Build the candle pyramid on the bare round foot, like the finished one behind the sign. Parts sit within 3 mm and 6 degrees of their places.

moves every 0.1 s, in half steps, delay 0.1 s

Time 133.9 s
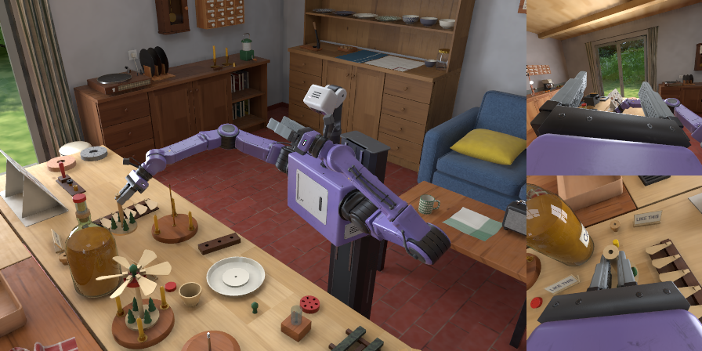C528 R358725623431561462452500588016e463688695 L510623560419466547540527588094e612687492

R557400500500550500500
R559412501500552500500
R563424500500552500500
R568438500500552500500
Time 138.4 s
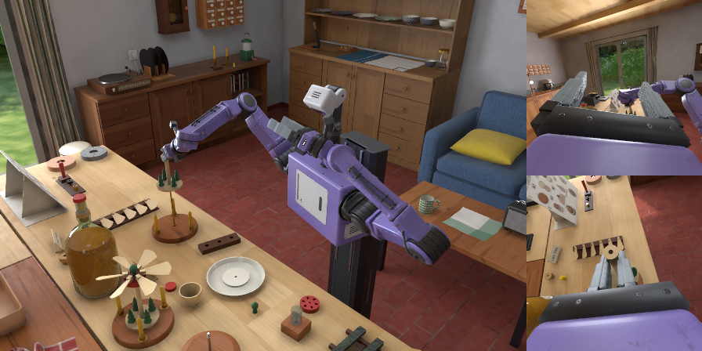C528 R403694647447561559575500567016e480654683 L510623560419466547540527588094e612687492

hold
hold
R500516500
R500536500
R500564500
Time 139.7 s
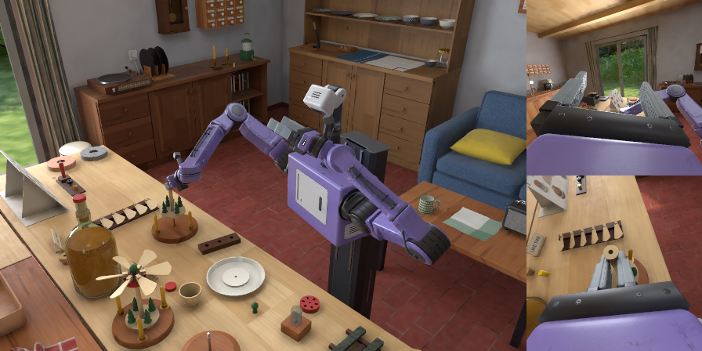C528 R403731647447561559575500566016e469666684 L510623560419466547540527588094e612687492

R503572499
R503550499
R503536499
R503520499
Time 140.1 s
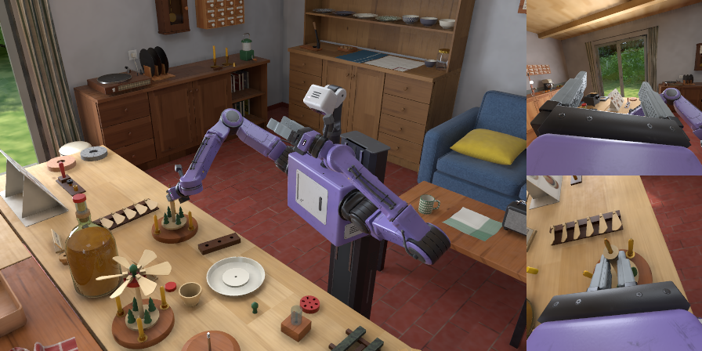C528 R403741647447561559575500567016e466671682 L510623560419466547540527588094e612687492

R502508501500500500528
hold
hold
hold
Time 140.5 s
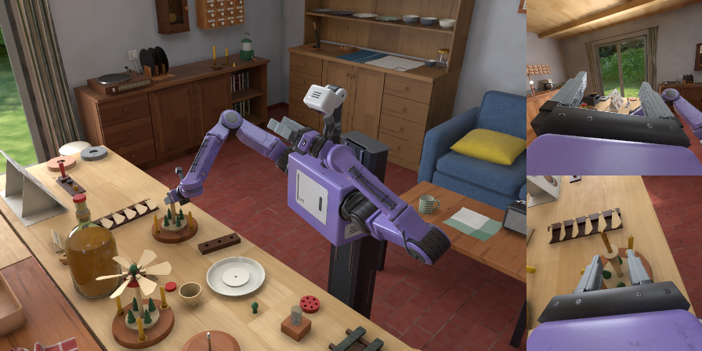C528 R403742647447561559575500567044e465672682 L510623560419466547540527588094e612687492

R500500500
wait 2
R508490490
R518478477
R534464450500494500500
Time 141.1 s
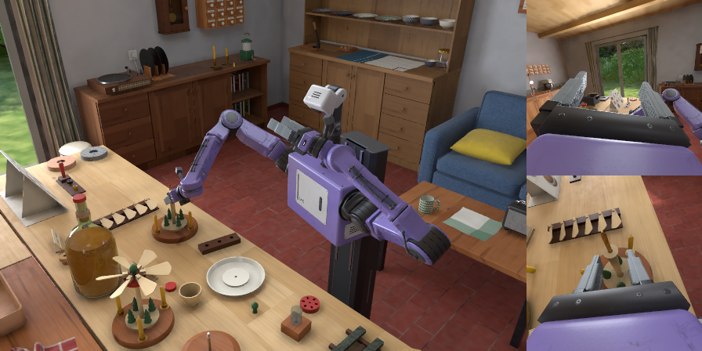C528 R404742647447561559575500567044e465671681 L510623560419466547540527588094e612687492

R546456427501486498500
R547462404501472498500
R544472390501462498500
R537484384500454500500
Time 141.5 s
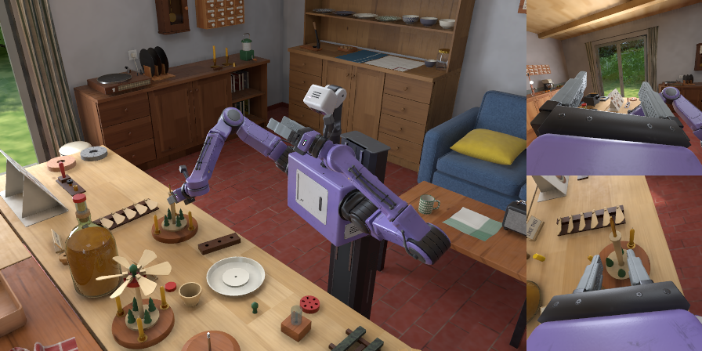C528 R411735634442561554568500574044e467666676 L510623560419466547540527588094e612687492

R535492383500452500500
R535496385500452500500
R536498388501450498500
R537502392501450498500
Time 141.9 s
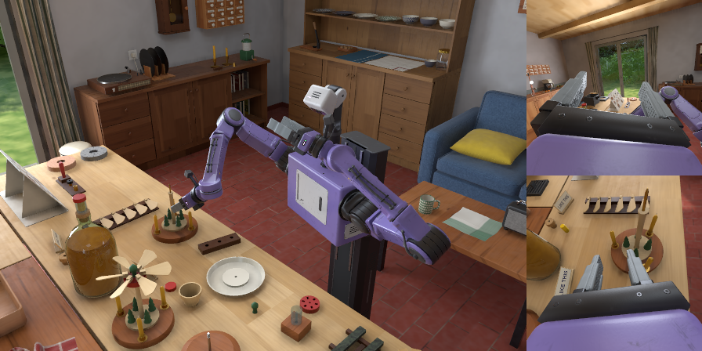C528 R416734614429561536545499589044e467665669 L510623560419466547540527588094e612687492

R541504398501450498500
R545506403500450500500
R550508407498450499500
R555510413498450499500
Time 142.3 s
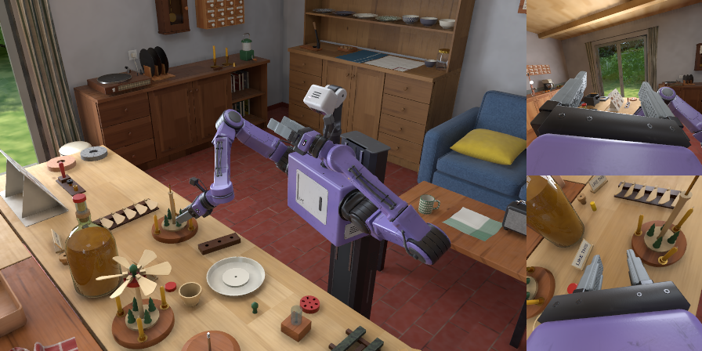C528 R423734597422561515517498598044e466666664 L510623560419466547540527588094e612687492

R556512416499452497500
R559512419501452498500
R563514420501452498540
R568516424500450500540
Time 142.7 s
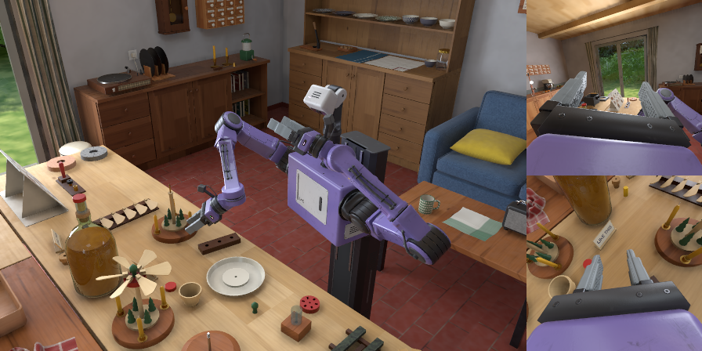C528 R433736582422562492489498599044e465667661 L510623560419466547540527588094e612687492

R570514424500450500540
R572516430501450498517
R574518432499450497500
R575520435499450497500
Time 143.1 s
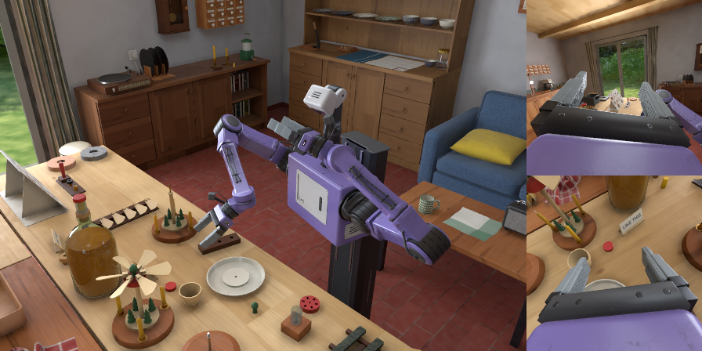C528 R445739569427562471461498592093e464669658 L510623560419466547540527588094e612687492

R577520435498452499500
R580520438500452500500
R586522440500452500500
R586522445501450498500
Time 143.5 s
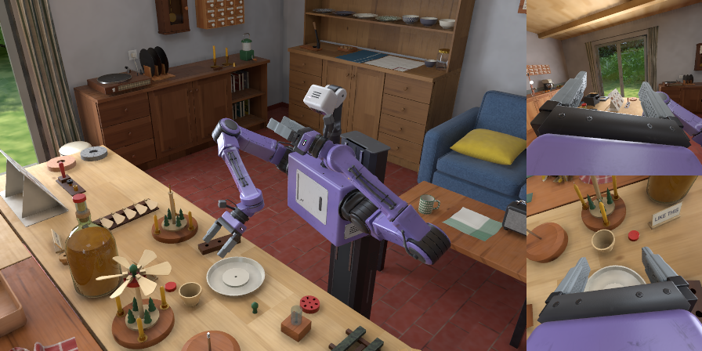C528 R458742558439562451437498577093e463672655 L510623560419466547540527588094e612687492

R589524448501450498500
R592526453501450498500
R595528456501450498500
R596528459499450497500
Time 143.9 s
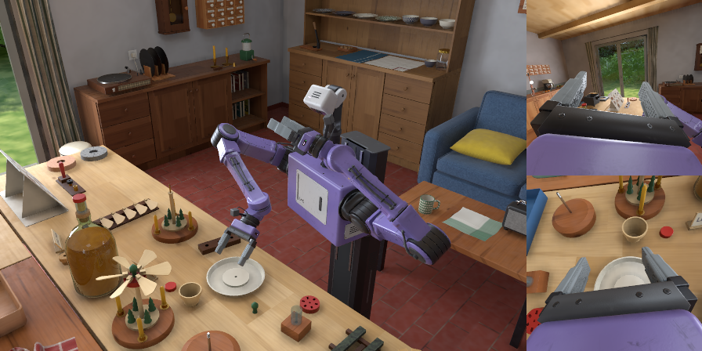C528 R473747549456563436417498556093e462676651 L510623560419466547540527588094e612687492

R598528461499452497500
R601530464501452498500
R604532468500452500500e503522461
R605534470500450500500e505520460
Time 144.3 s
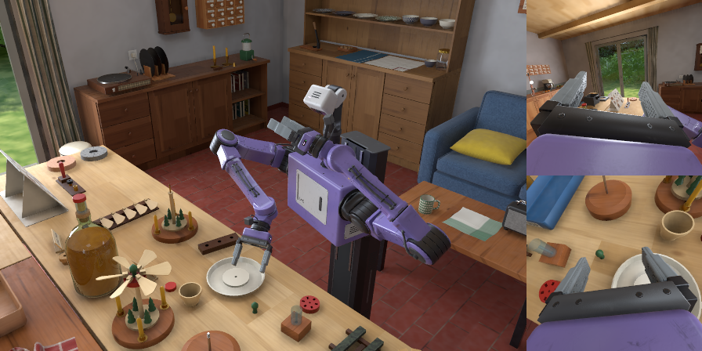C528 R490752542476564427405499530093e462681645 L510623560419466547540527588094e612687492

R608534473501450498500e505526460
R609536478501450498500e506530458
R610536480501452498500e507534456
R611536483499452497500e512530451
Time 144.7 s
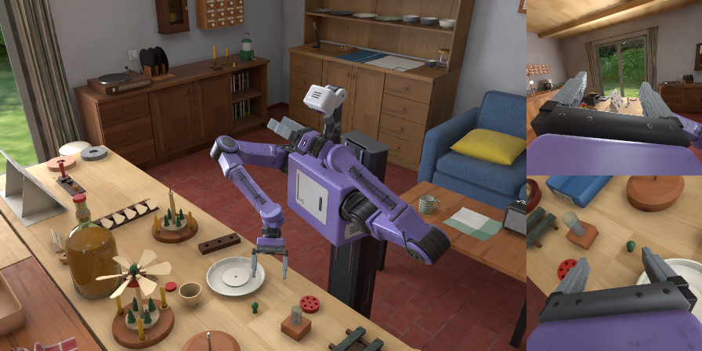C528 R508758538498564423400499501093e463685637 L510623560419466547540527588094e612687492

R615538486499452497500e518528447
R609536489500454500500e519524449
R601534494500456500500e523522451
R580526495500466500500
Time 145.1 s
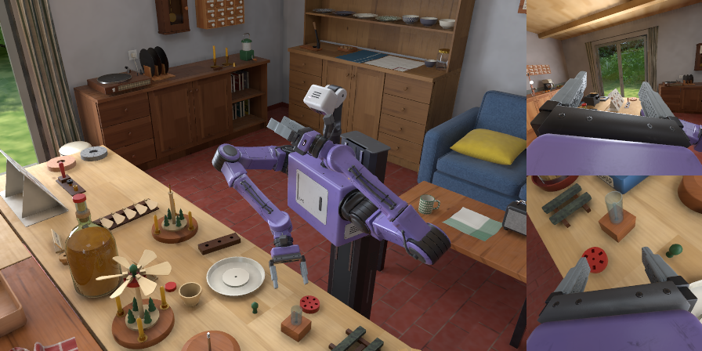C528 R527764535520564426403499474093e466690628 L510623560419466547540527588094e612687492

R558520498501476498500
R530510500
R515504501501494498500
hold
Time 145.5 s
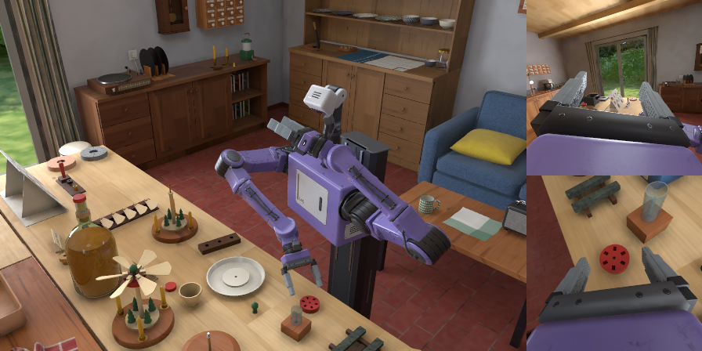C528 R537767534530564429408500461093e468691625 L510623560419466547540527588094e612687492

hold
hold
R502512494
R504526487
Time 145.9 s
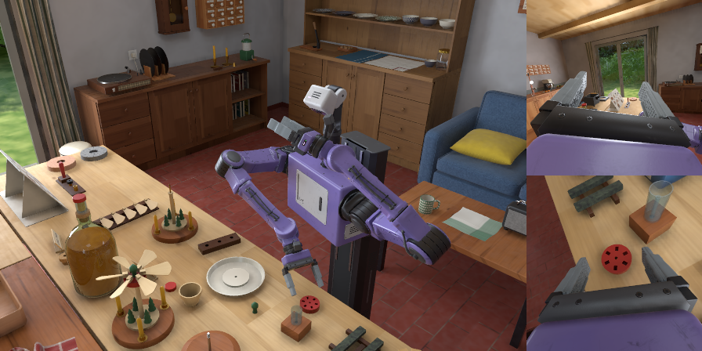C528 R537767534530564429408500461093e468691624 L510623560419466547540527588094e612687492

R509542480
R511548474
R510544476499500502500
R509534480
